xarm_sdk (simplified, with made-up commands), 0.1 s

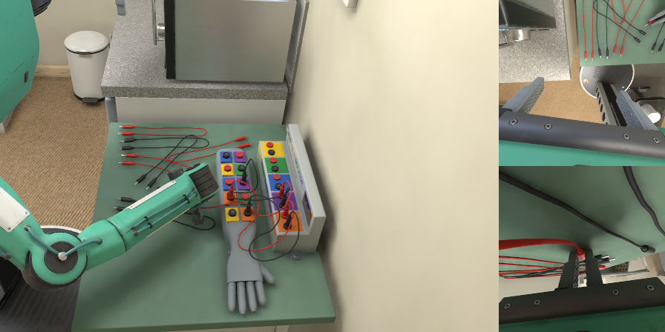R 486 53 16, -52 49 -70, -68 -74 -1, 11. L 321 329 411, 0 0 -100, 0 -100 0, 110. Camera 731 -821 931, -2 74 -67, 99 12 10
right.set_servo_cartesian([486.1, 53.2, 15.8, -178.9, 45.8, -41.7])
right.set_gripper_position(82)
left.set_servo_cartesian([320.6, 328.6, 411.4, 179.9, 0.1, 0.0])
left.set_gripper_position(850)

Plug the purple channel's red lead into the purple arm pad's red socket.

right.set_servo_cartesian([486.5, 53.7, 22.0, -179.0, 44.7, -41.0])
right.set_gripper_position(0)
left.set_servo_cartesian([320.4, 328.5, 411.4, 179.9, 0.1, 0.0])
